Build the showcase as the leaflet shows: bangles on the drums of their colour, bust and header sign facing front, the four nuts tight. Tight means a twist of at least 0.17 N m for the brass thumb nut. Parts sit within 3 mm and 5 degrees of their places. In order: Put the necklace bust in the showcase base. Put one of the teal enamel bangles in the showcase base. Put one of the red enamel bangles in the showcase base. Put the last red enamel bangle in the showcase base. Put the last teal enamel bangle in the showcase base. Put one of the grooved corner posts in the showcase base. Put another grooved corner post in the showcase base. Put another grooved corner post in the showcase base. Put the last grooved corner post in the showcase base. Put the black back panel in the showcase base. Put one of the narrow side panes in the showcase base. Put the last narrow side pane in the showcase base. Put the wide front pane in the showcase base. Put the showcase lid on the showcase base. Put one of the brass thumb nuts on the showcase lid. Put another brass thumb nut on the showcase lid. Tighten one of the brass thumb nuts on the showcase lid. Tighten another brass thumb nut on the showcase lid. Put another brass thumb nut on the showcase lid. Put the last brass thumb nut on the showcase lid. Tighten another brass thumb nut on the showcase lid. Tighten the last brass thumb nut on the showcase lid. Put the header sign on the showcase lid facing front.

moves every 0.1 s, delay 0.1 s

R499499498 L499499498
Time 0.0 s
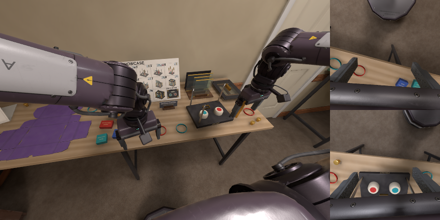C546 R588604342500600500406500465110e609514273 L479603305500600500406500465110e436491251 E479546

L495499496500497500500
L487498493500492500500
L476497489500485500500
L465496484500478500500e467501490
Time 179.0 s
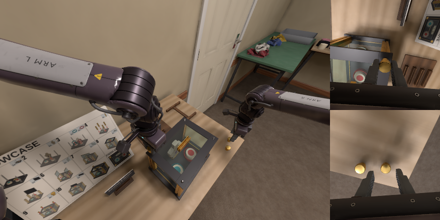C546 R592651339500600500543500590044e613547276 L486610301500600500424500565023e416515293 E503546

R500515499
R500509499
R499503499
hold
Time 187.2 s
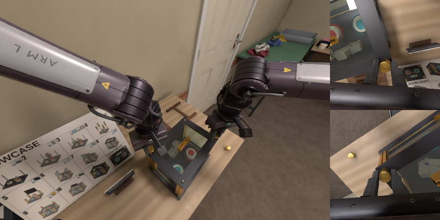C546 R551613317500600500402500479023e607524273 L486613302500600500405500468023e430496279 E503546

R500500499500511500500 L500500499500511500500
hold
hold
hold
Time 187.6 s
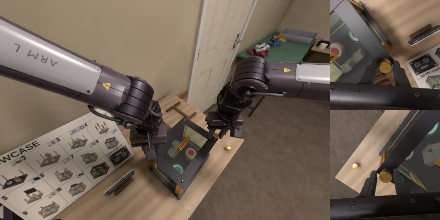C546 R551613316500600500400500501032e608525273 L486613302500600500401500489032e431495278 E503546

hold
R499499499500475500500e497494500 L499500499500476500500
R499499499500451500500 L499500499500451500500
R499499499500442500500e496492499 L499500499500443500500
R499499498500442500500 L499499499500443500500
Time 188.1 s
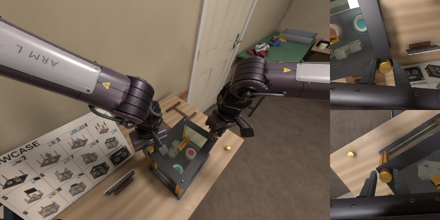C546 R551613316500600500410500456032e607523272 L486613302500600500416500445032e429497281 E503546

R499499498500442500500e495492499 L499499499500442500500
R499499499500441500500 L500499498500442500500
R499499499500441500500 L499500498501443500500
R499499499500442500500e495492500 L499500499501443500500e495509508
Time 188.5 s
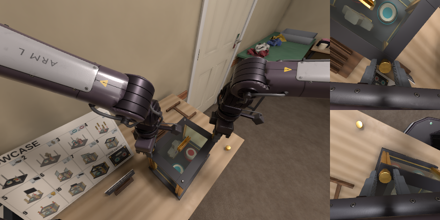C546 R551613316500600500478500402032e606520271 L486613302500600500488500401032e425501285 E503546

R499500499500442500500 L499500499500442500500
R500499499501441500500 L500499499500442500500
R500500498501441500500e499501501 L500500498500443500500e497509507
R500499499500441500500 L499500498500443500500
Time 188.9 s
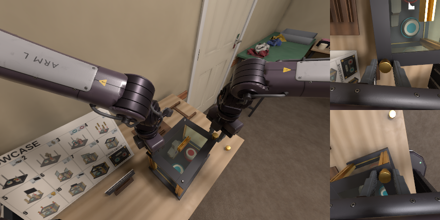C546 R551613316500600500562500422032e604517271 L486613302500600500569500427032e422506288 E503546

R500499499500442500500 L499499499500442501500
R499499499501442500500e499501502 L499499499500442501500e497510507
R499499499500441500500 L499500499500442500500
R499499499500442500500 L500500499500443500500e497509505
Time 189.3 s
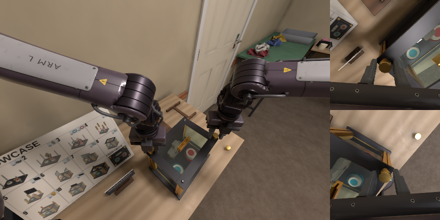C546 R551613316500600500600500499032e604517270 L486613301500600500600500506032e420510291 E503546

R499499499500442500500e500503502 L500500499500443500500
R499500498500441500500 L499499499500442501500
R500500499500441500500 L500499499500442501500
R500499499500442500500e500501502 L500500499501443500500e498508505
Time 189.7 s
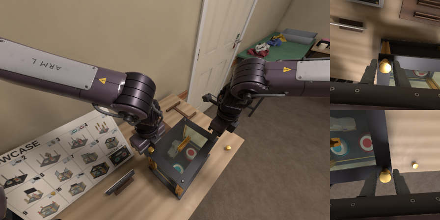C546 R551613316500600500564500577032e604517271 L486613302500600499559501581032e418514293 E503546

R499499499500442500500 L499500498501442500500
R499499499500442500500 L499500498500442500500
R500499499500441500500e500502502 L500500499500443500500e498509505
R500500499500444500484 L499499499500446500484
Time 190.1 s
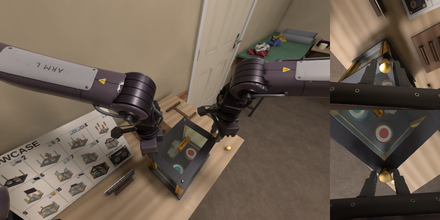C546 R551613316500600500481500598032e604516271 L486613301500600500476500597032e417518295 E503546

R500500499500459500500 L500499499500460500500
R499499498500477500500 L499500499500476500500
R499499498500490500500 L499500499500489500500
hold
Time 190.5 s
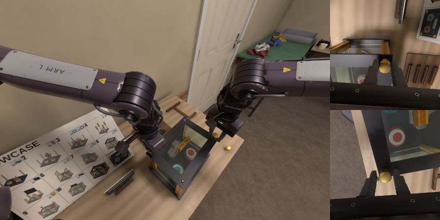C546 R551613316500600500434500575031e604516270 L486613301500600500431500572024e416521296 E503546

hold
R500499499500500500500 L499499499500500500492
hold
R500499499500500500492
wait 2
R500499499500525500500 L499499499500525500500e503493497
R500499499500550500500 L499499499500549500500
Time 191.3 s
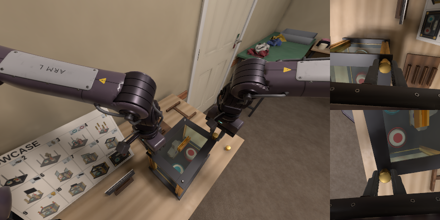C546 R551613316500600500433500575023e604516270 L486613301500600500430500571023e416521296 E503546

R500499499500558500500 L499499499500558500500
R500499499500558500500e502507504 L499499499500558500500e504491496
R500500498500558500500 L499499499500558500500
R500500498500559500500 L499499499500558500500e504491496
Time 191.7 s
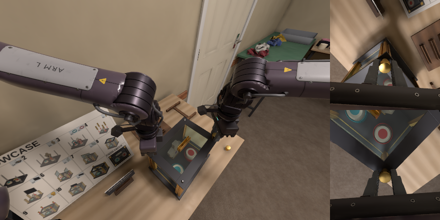C546 R551613316500600500508500600023e606520271 L486613301500600500502500600023e417517294 E503546

R500500498499559500500 L499499499500558500500
R500500498499559500500e500506504 L499499499500558500500e504491495
R500500498500559500500 L499499499500558500500
R500500498500559500500e498500502 L499499499500558500500e505490495
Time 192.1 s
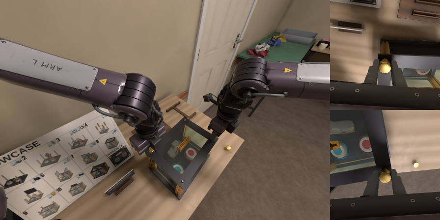C546 R551613316500600500583500556023e607523272 L486613301500600500579500562023e418513292 E503546

R500500498499559500500e496496502 L499500499500558500500
R500500498499558500500 L499500499500558500500
R500500498499558500500 L499500499500558500500e506491494
R500500498499558500500e497497501 L499500499500558500500
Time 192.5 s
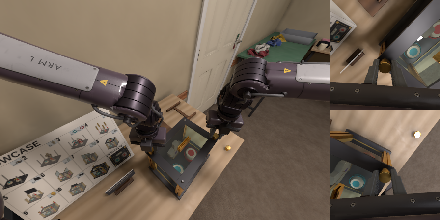C546 R551613316500600500596500471023e608524272 L486613302500600500598500479023e420509290 E503546

R500500498500559500500 L499500499500558500500
R500500498500559499500e499501502 L499500499500558500500
R500500498499559500500 L499500499500558500500
R500500498500558500500e497496501 L499500499500558500500e507490493
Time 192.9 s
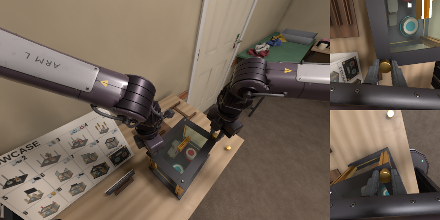C546 R551613316500600500538500407023e608524272 L486613302500600500546500411023e423505287 E503546

R500500498499558499500 L499500499500558500500
R500500498499559499500e498501503 L499500499499558500500
R500500498500559500500e497497501 L499500499499558500500
R500500499500559500500e497496501 L499500499500558500500
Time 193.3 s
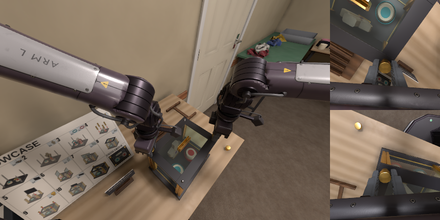C546 R551613316500600500452500412023e608524272 L486613302500600500461500408023e426501284 E503546

R500500499499558500500 L499500499500558500500
R500500499499556500510e501505503 L499500499500555500510e510491491
R500500499500541500509 L499500499500540500509
R500500499500523500500 L499500499500523500500
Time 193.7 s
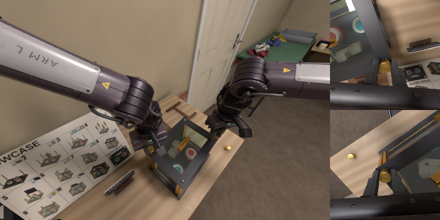C546 R551613316500600500402500480023e607524273 L486613302500600500405500470023e429496280 E503546

R500500499500511500500 L499500499500511500500
hold
R499499499
hold
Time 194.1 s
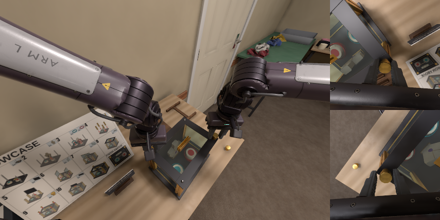C546 R551613316500600500400500503032e608525273 L486613302500600500400500492023e430495279 E503546

hold
hold
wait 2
R499499499500475500500 L500499499500476500500
R499499499500450500500e496493500 L500499499500451500500
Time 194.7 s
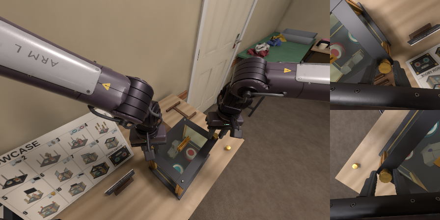C546 R551613316500600500400500502032e608525273 L486613302500600500400500491032e430495279 E503546

R499499499500442500500 L499499499500442500500
R499499499500442500500 L498500499501442500500e493509509
R499500498500442500500 L499500499501442500500
R499499498501441500500e495491499 L500499499500442500500
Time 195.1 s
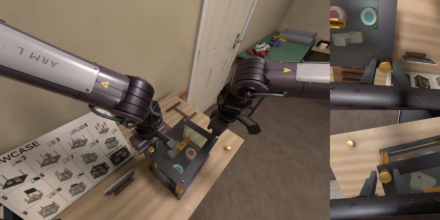C546 R551613316500600500429500429032e607522272 L486613301500600500437500423032e427499283 E503546

R499499499500441500500 L500499499500442500500
R500499499500441500500 L499500499500442500500e495510507
R499499499500441500500 L499500499500442500500
R499499499501442500500e494491499 L499499499500442500500
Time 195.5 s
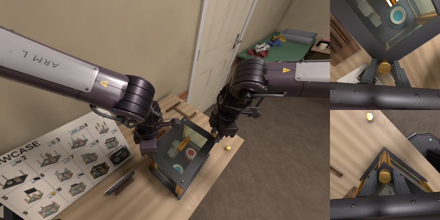C546 R551613316500600500511500401032e605519271 L486613302500600500520500402032e423504286 E503546

R499499499501442500500e496496501 L499499499500443500500
R500500499500441500500 L499500498500443501500
R500500499500441500500 L500500499500442501500e498510507
R500499499500442500500e500503502 L500500499500442500500
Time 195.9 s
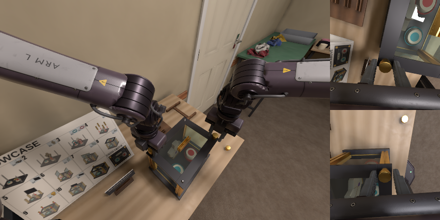C546 R551613316500600500584500446032e604517271 L486613302500600500588500452032e421508290 E503546

R499499498500442500500 L499500499501442500500
R499499499500441500500 L500499499501442501500e498509507
R499499499501441500500e499501502 L500499498500442500500
R500499499500441500500 L499500498500442500500
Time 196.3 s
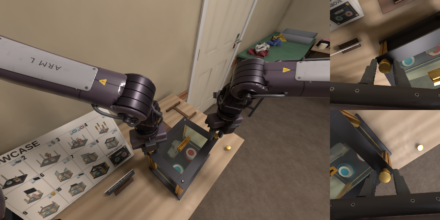C546 R551613316500600499595500531032e604516270 L486613302500600500593500537032e419512292 E503546

R500500499500442500500 L499500499500442500500e498509505
R499499499500442500500e501503502 L500499499500442500500
R499499498500441500500 L499499499500442500500
R500500499500441500500 L500500499500442500500
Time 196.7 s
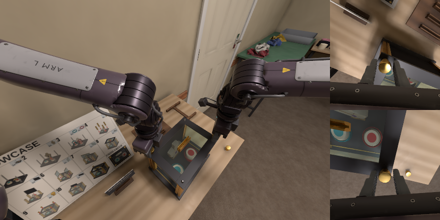C546 R551613316500600500536500593032e604517271 L486613301500600500530500595032e418516294 E503546

R500499499500441500500e499500502 L500500499500442500500e499508505
R499499499500444500484 L499500499500445500484
R500499499500460500500 L499499499500460500500
R500499499500477500500 L499500498500477500500
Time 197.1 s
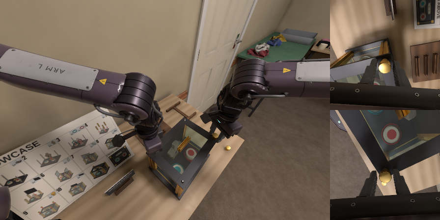C546 R551613316500600500451500587032e604517271 L486613302500600500447500585032e416520296 E503546

R499499499500489500500 L500499499500489500500
hold
hold
L500499499500501500492
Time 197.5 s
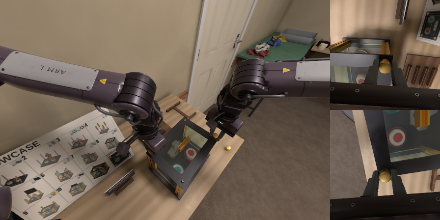C546 R551613316500600500433500574023e604516270 L486613301500600500430500571023e416522296 E503546

R500500498500500500492
hold
hold
R500500498500525500500 L500499499500524500500e502495498
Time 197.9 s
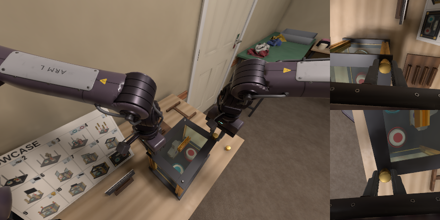C546 R551613316500600500433500574023e604516270 L486613301500600500430500571023e416522296 E503546

R500500498500550500500 L500499499500549500500
R499500498500559500500 L500499499500557500500e503491496
R499500498500559500500 L500499499500557499500
R499500498500559500500 L500500499500558499500e503491496
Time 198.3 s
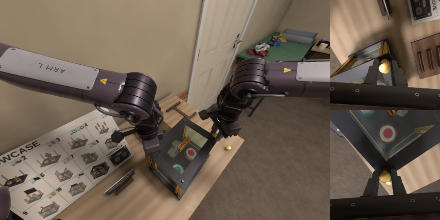C546 R551613316500600500485500599023e605519271 L486613301499600500480500598023e417518295 E503546

R499500499500559500500 L500500499500558500500
R500500499500559500500 L500500499500558500500
R500500499500559500500e502507502 L500500498500558500500e503491496
R500500499500559500500 L500500498500558500500
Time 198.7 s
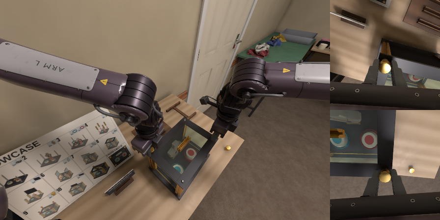C546 R551613316500600500568500574023e607523272 L486613302500600500563500578023e418515294 E503546

R500500499500559500500e498497500 L500500498500558500500
R500500499500559500500 L500500498499558499500e504491494
R500500499500559500500 L499500498499559500500
R500500499500559500500e499501502 L499500498500558500500
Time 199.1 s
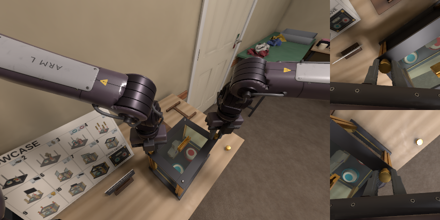C546 R551613316500600500600500493023e607523272 L487613302500600500600500501023e420510291 E503546

R500500499500559500500e497495500 L499500498500558499500
R500500499500558500500 L499500498500558499500
R500500499500558499500e501504503 L499500498500558500500e506490494
R500500499500559499500e498498502 L499500498500558500500
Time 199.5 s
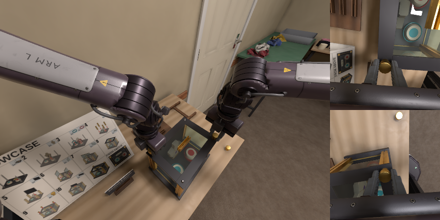C546 R551613316500600500558500418023e608523272 L487613302500600500564500423023e422506288 E503546

R501500499500559500500e496496501 L499500498500558500500
R501500499500559500500 L499500499500558500500
R501500498500559499500e500505503 L499500499500558500500
R501500498500558499500e496497502 L499500499500557500500
